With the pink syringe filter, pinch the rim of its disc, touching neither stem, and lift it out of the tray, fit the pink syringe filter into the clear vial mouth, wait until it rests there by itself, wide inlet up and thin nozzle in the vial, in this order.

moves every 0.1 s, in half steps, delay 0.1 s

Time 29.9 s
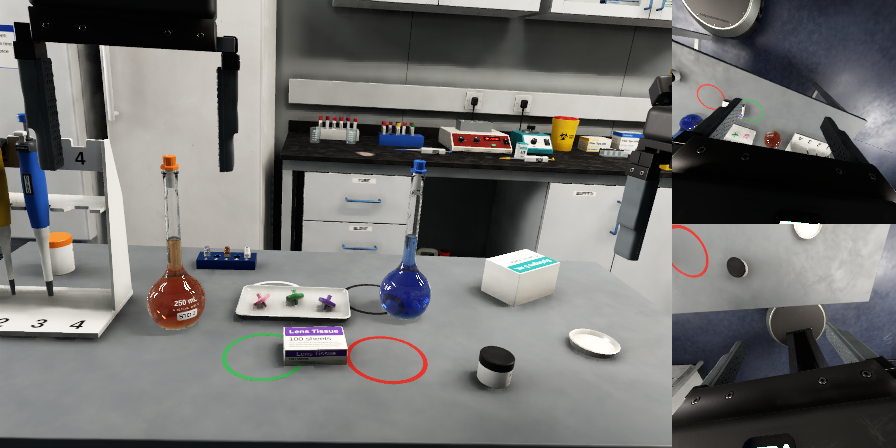C519 R585540359500600500598500521110e631440388 L467522342500600500402500479110e466433282

hold
B500500497
B500500488
B500500475
L503500503 B500500463
R503500503 B500500453
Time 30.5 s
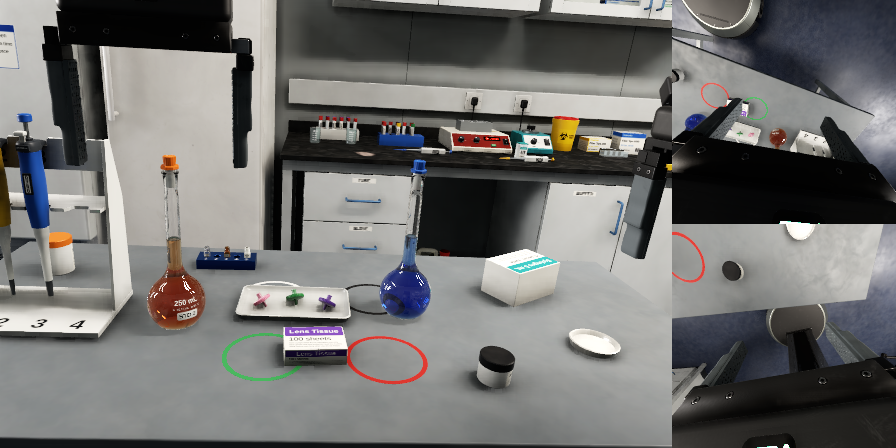C519 R588540360500600500599500516110e635440387 L470522348500600500401500484110e466433287

R504500501 L505498504 B500500443
B500500435
R503500500 B500500429
B500500424
L502500501 B500500422
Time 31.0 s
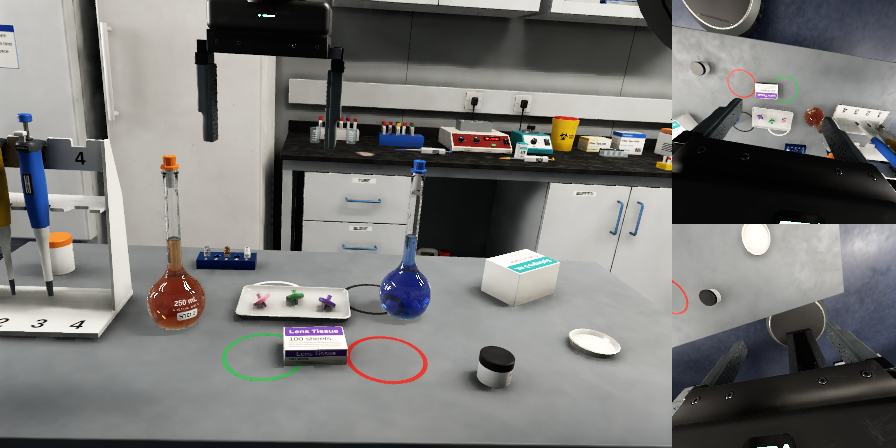C519 R606540363500600500600500493110e656440380 L489522380500600500400500507110e470433319

B500500422
B500500422
B500500426
B500500432
B500500439
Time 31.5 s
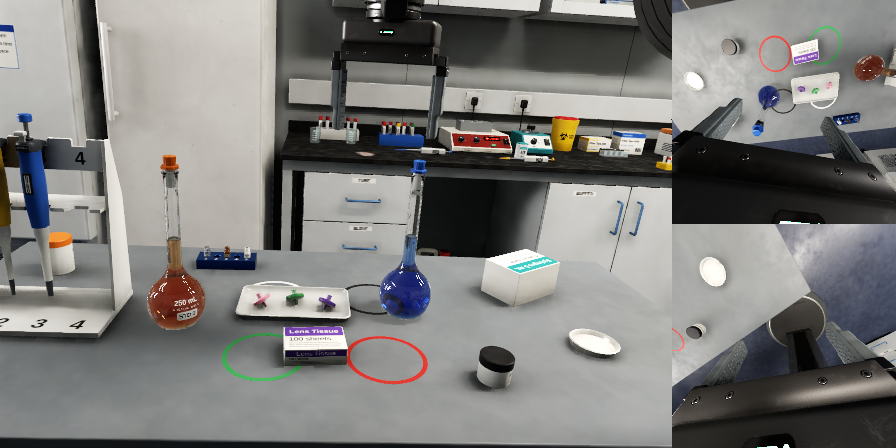C519 R629540362500600500594500465110e682440363 L521522411500600500406500535110e486433358

B500500448
B500500457
L496500498 B500500468
B500500481
R498500500
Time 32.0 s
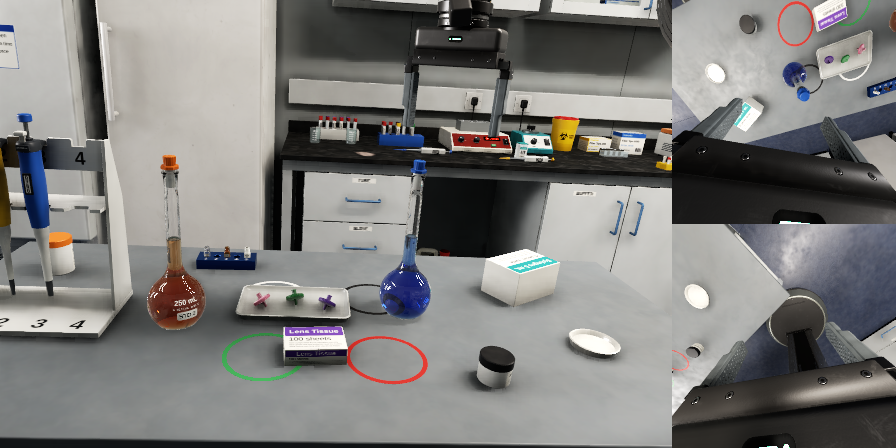C519 R642540358500600500587500450110e695440349 L543522424500600500413500550110e502433380

L496500498
hold
hold
hold
L498500500500502500460
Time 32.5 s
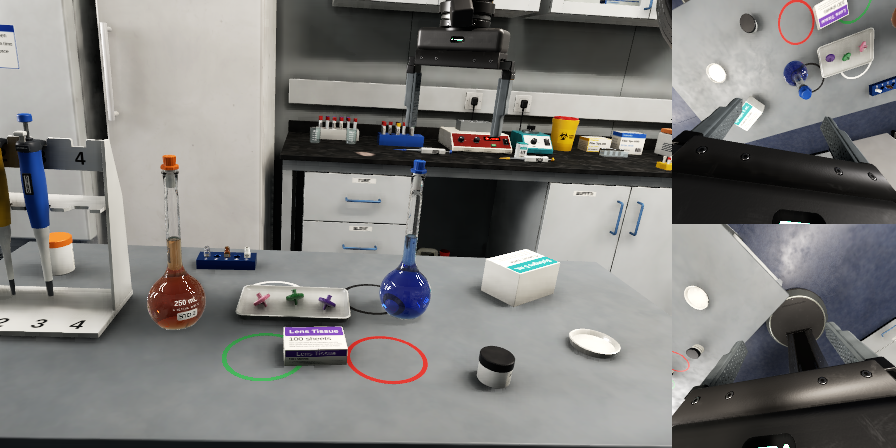C519 R642540358500600500586500450110e696440348 L543522424500600500414500550110e502433381

L482500499500508500460
L460498498500516500460
L438488499500526498460
L420480500500534498460e482482451
L408482504500542498465e490474452
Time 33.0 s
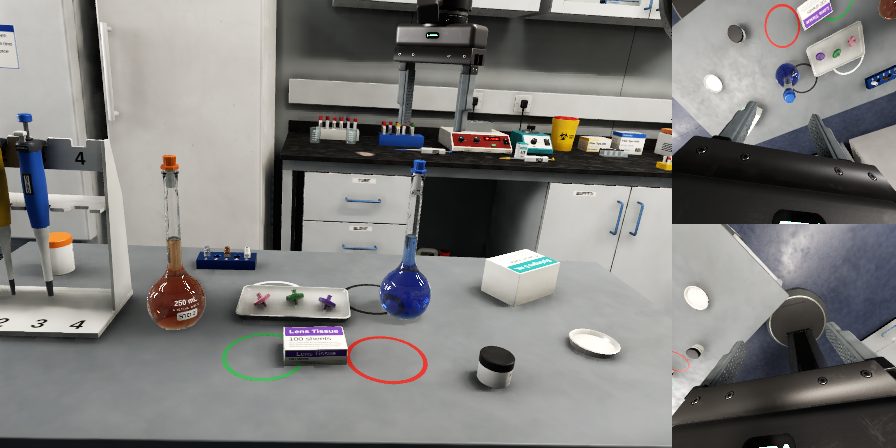C519 R642540358500600500587500450110e696440348 L534521424501600500422501562066e498435377

L401490510500544500500
L403514516500544500500
L407540522500544500500
L417564526500544498500
L427574529500542498500
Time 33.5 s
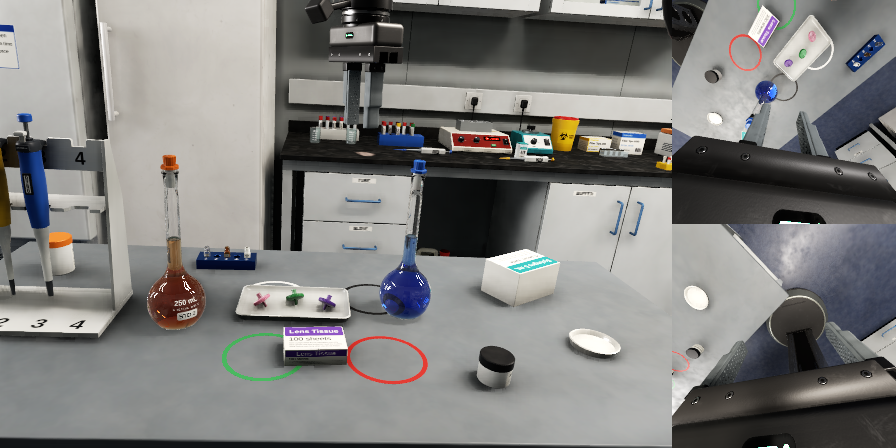C519 R642540358500600500586500450110e696440348 L510524428503600499451502587038e494434370

L437584525500540500500
L443588521502540500500
L447590516502540500500
L448592508502540498500
L448594494502540498500
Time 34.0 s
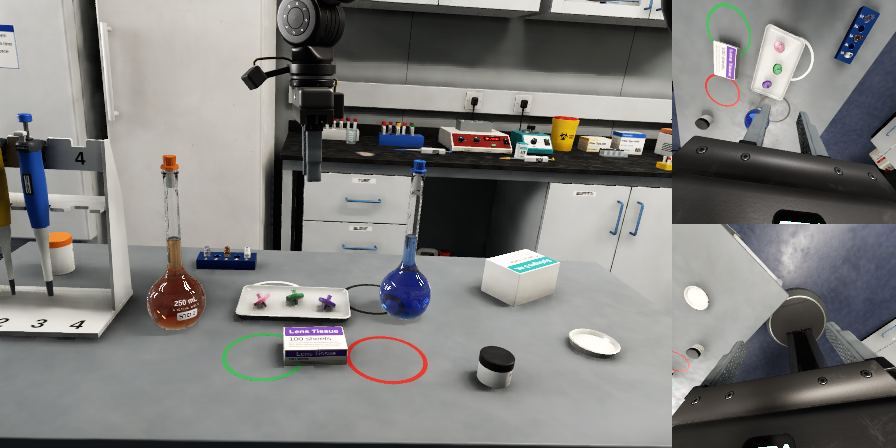C519 R642540358500600500586500450110e696440348 L494546433504600498486503599038e491446377

L451592482502538498500
L453590468502540498500
L458584458502538498500
L466578456502536498500
L474570461502534498500
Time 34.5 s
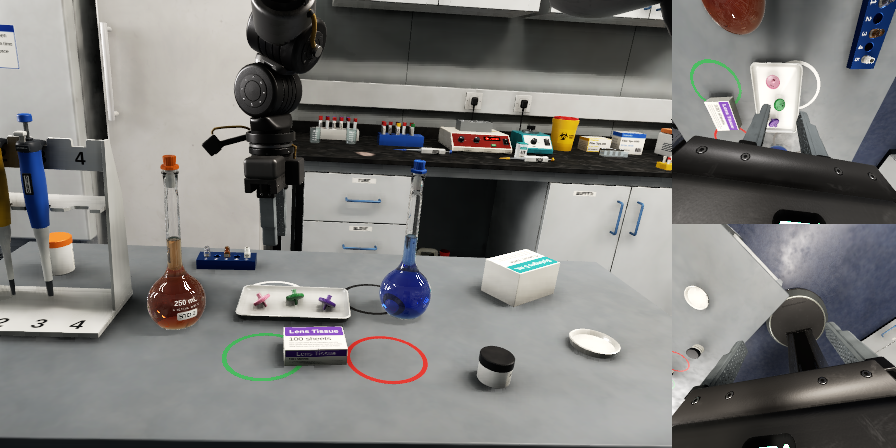C519 R642540358500600500587500450110e696440348 L481569426506600497520502598038e487458379

L485556471502526500500
L493536486502518500500
L498520492502510500500
L500510496500506500500
L500502498500502500500
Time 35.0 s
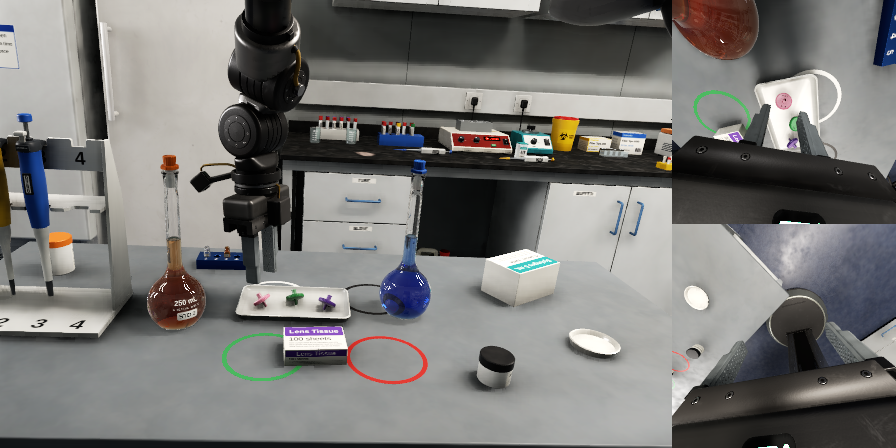C519 R642540358500600500586500450110e696440348 L478580421507600497538500592038e485464379

L500500500
L500500500
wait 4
L500512500
L500526498
L500534498500502500500
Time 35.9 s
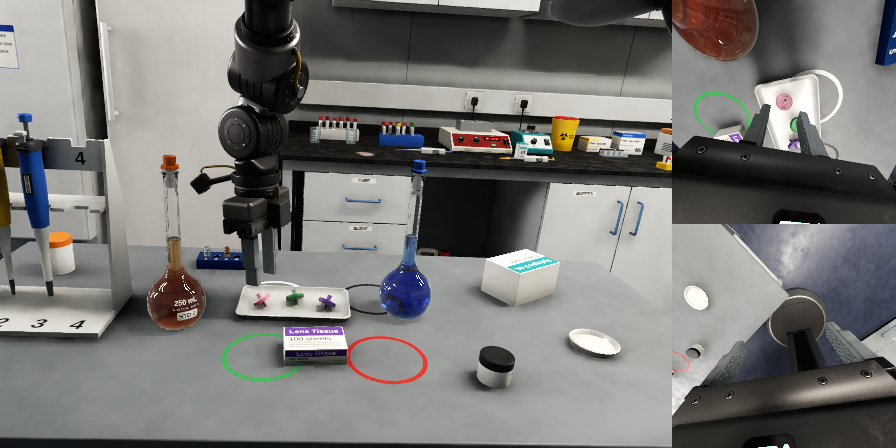C519 R642540358500600500587500450110e696440348 L478581421507600497539500592038e485465380

L500530498
L502524500
L502520498
L502516500
L502512500
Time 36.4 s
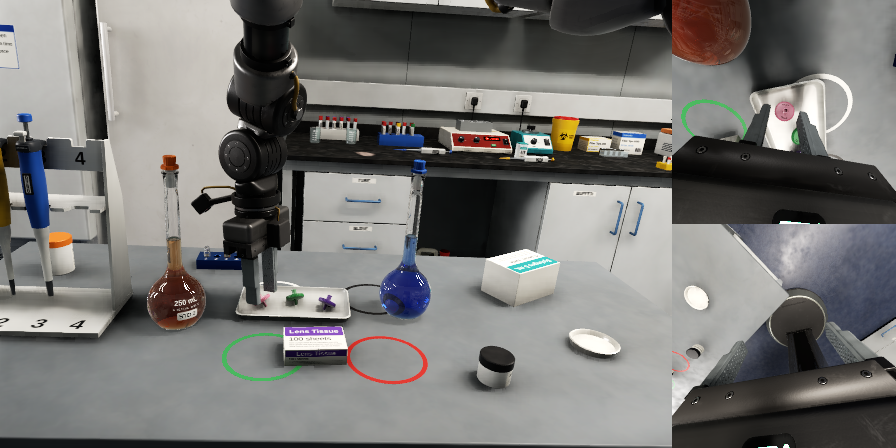C519 R642540358500600500587500450110e696440348 L479589420507600497539500592038e485471381

L502510500
L500508498
hold
hold
L502498500500500500497
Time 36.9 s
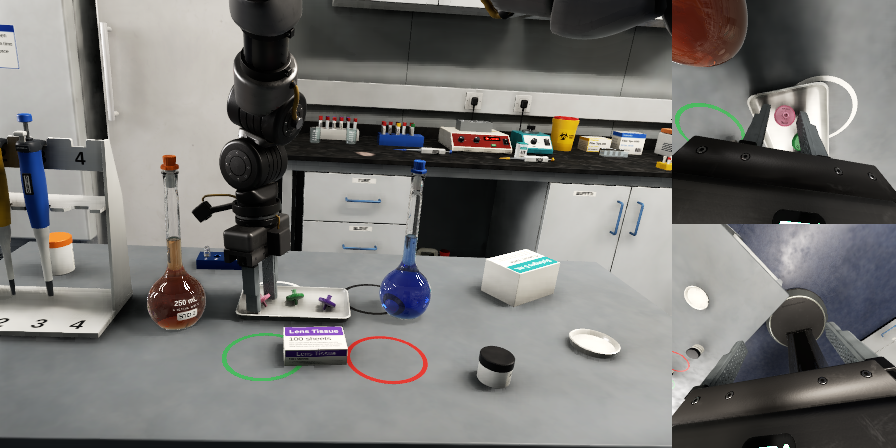C519 R642540358500600500586500450110e696440348 L479591420507600497539500592038e485473382

hold
L500500500
L500500500500500500497
hold
L500500500500500500497
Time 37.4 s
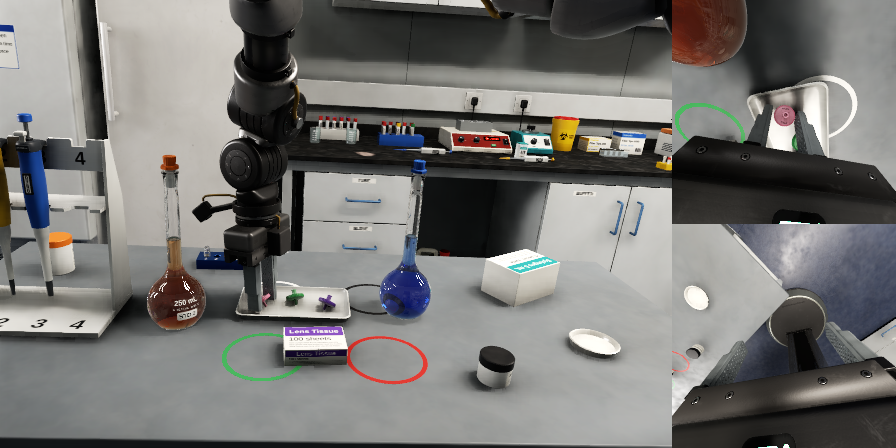C519 R642540358500600500586500450110e696440348 L479591420507600497539500592032e485473382

hold
L500500498500500500497
hold
L500498500500500500497
hold
hold
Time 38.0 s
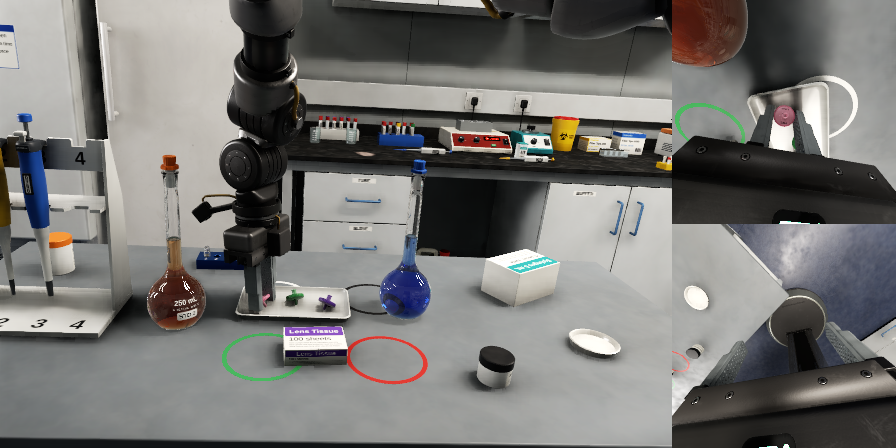C519 R642540358500600500586500450110e696440348 L479591420507600497539500592027e485473382

hold
L500500498500500500497
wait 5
L502498500
hold
hold
hold
L502478504
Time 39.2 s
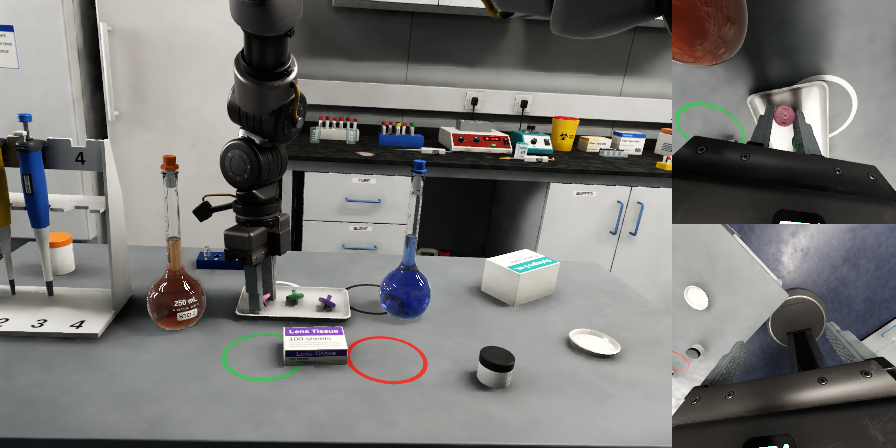C519 R642540358500600500586500450110e696440348 L479591420507600497539500592027e485473382

L502456508502500504500
L497432522505500514500
L488420538511500523500
L467422559515500531500
L447436574514500535500e517476515
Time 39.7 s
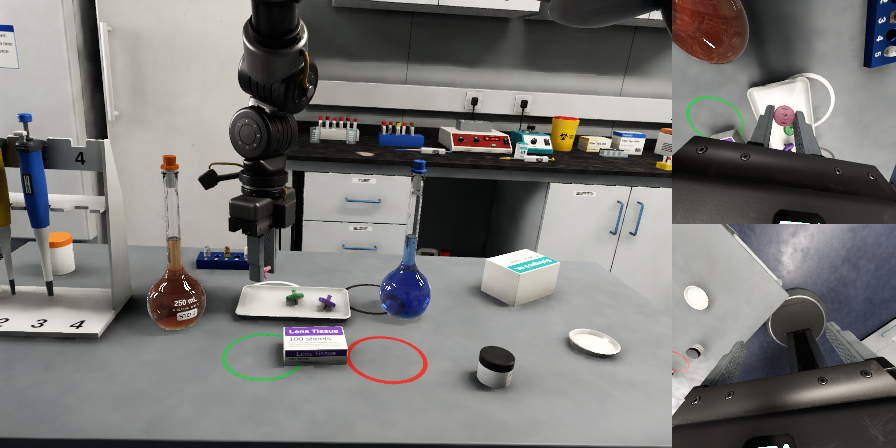C519 R642540358500600500586500450110e696440348 L478579425498600501539500592027e486464380

L428458585516500537500
L418478588516500539500
L416492590516500539500
L420504587516500537500
L437516571515500533500
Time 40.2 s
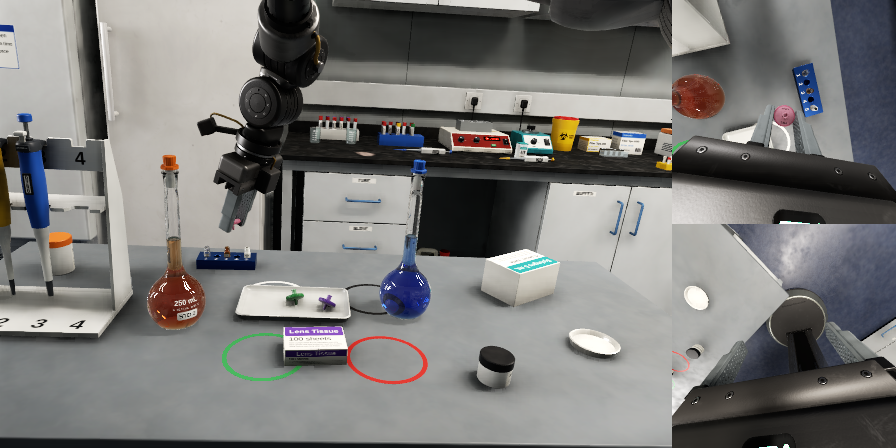C519 R642540358500600500586500450110e696440348 L460569446466593515540500592027e489467386

L454524554513500527500e484610497
L460526540511500521500e481638475
L471532519505498514500e487620473
L494538506502500506500e501576488
L500526500
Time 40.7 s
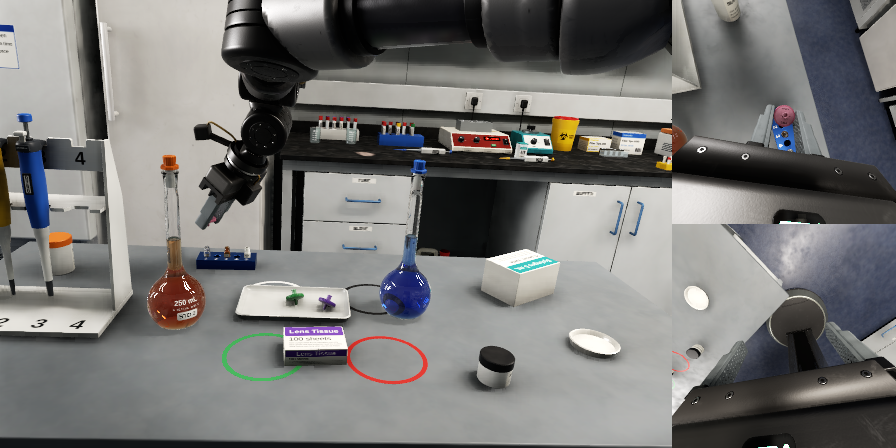C519 R642540358500600500587500450110e696440348 L448574459448582523539499592027e486495385

L502514502
L504506502
L502504502502500500500
L498502498
hold
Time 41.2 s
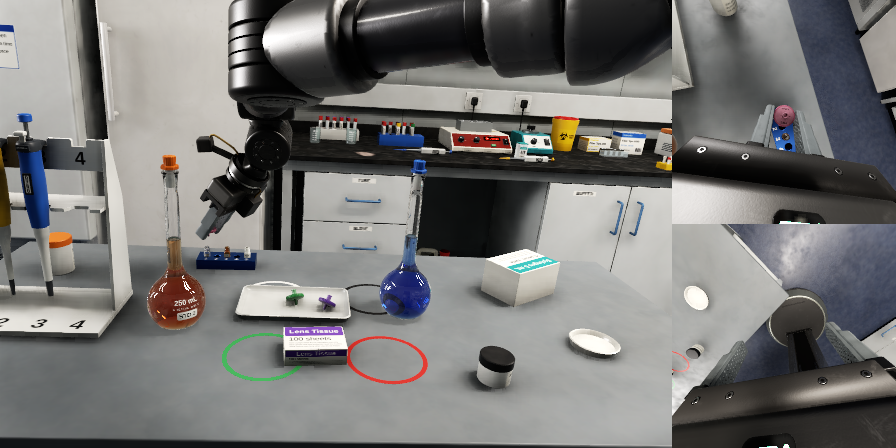C519 R642540358500600500586500450110e696440348 L448578459447582523539500592027e487501385

hold
hold
L500508500500500502500
L496516500
L496520498
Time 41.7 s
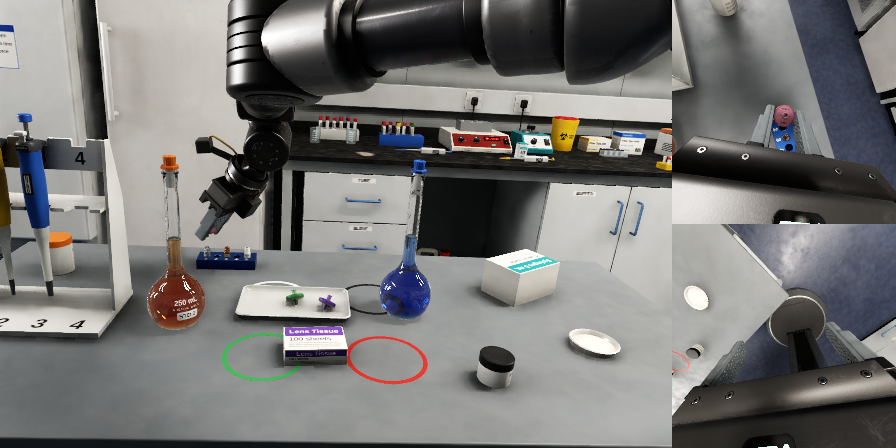C519 R642540358500600500586500450110e696440348 L447579459447581523540499592027e487501384

L498518500
L500514498
L500512500
L500510500
L500510500
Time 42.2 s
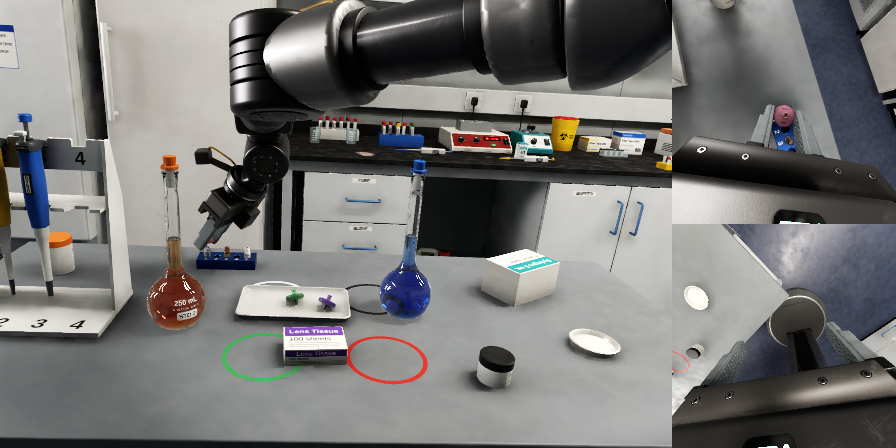C519 R642540358500600500586500450110e696440348 L447583459446581523540500592027e487504384

L500508498
L500508498
hold
hold
hold
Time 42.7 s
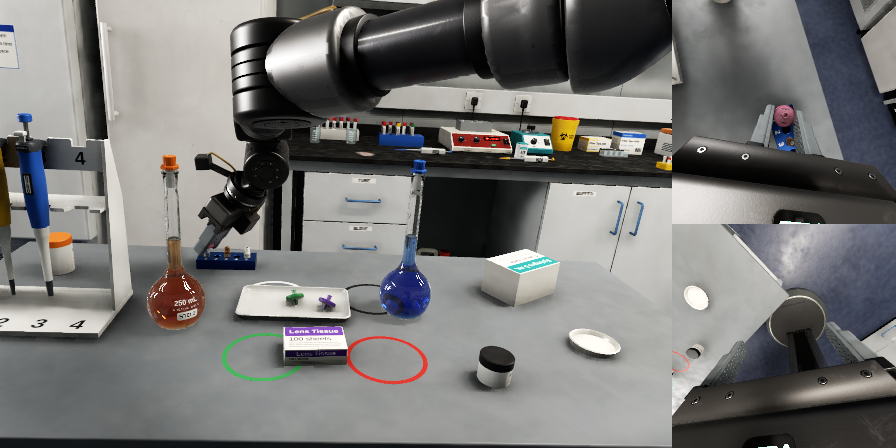C519 R642540358500600500586500450110e696440348 L447585459446581523539500592027e488506384

L500502500500500500511
hold
hold
hold
L502496500
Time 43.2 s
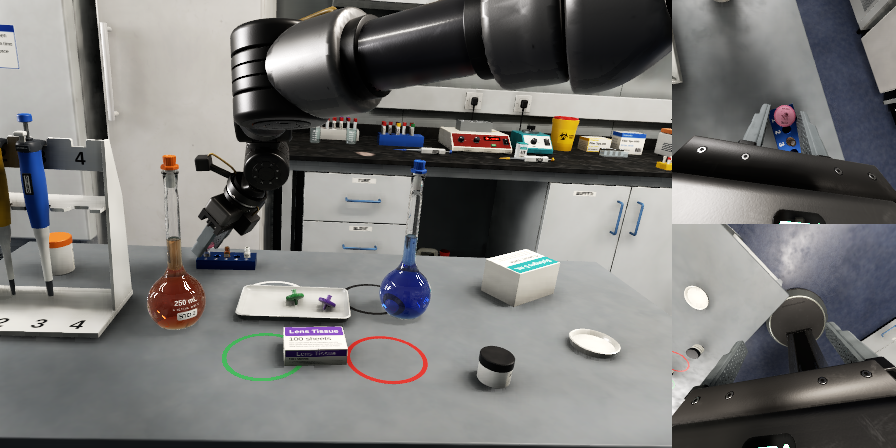C519 R642540358500600500586500450110e696440348 L447586459446581523539500592038e488506384

L506484498
L508468496
L508450494
L510438494
L512434497
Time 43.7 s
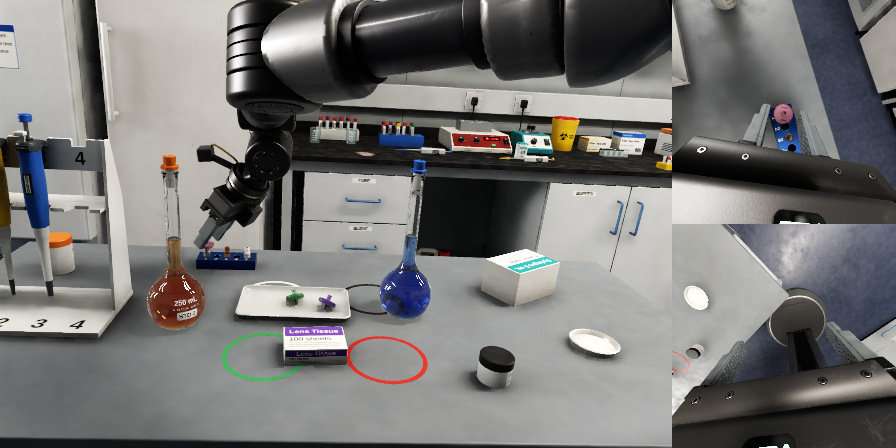C519 R642540358500600500587500450110e696440348 L448580458446581524539499592038e486500384

L512440497
L510452494
L502462494
L500482494
L498494498
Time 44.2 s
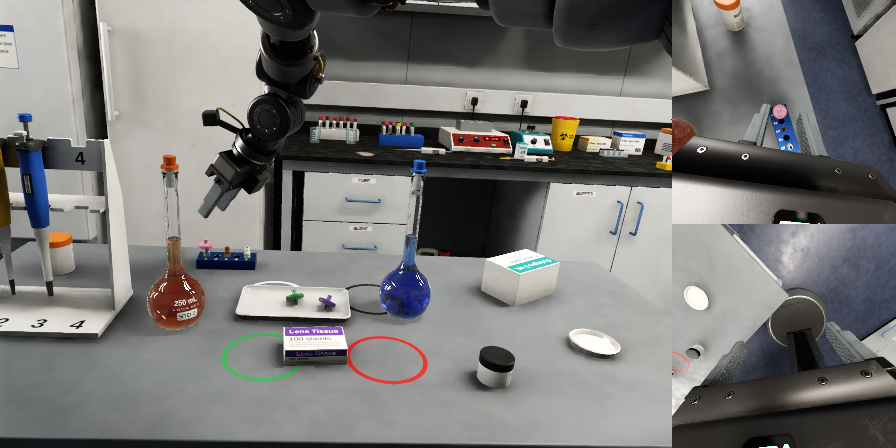C519 R642540358500600500586500450110e696440348 L450566457446581524539499592038e489477389

hold
hold
hold
hold
hold
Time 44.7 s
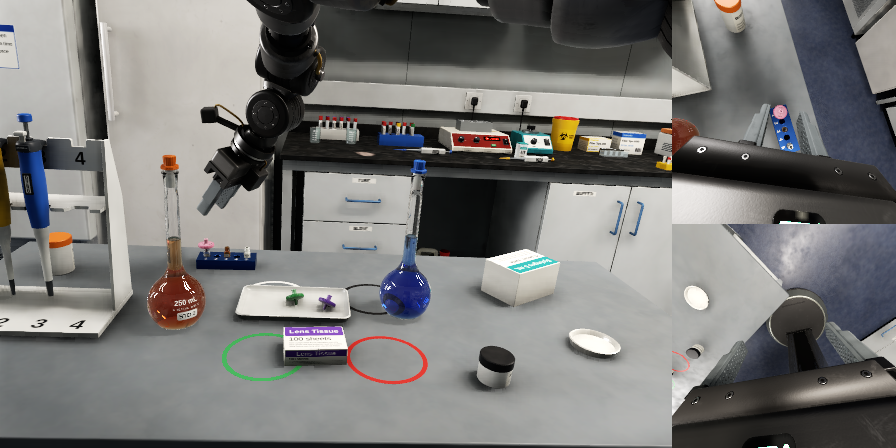C519 R642540358500600500587500450110e696440348 L450566457446581523539500592038e489476389

hold
hold
L500498500
hold
hold
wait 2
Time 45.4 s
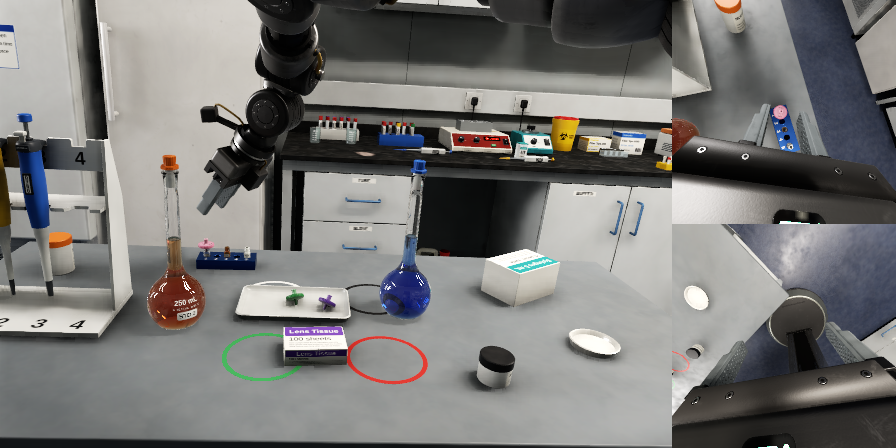C519 R642540358500600500586500450110e696440348 L450565457446581523539500592038e489476389

hold
hold
hold
hold
hold
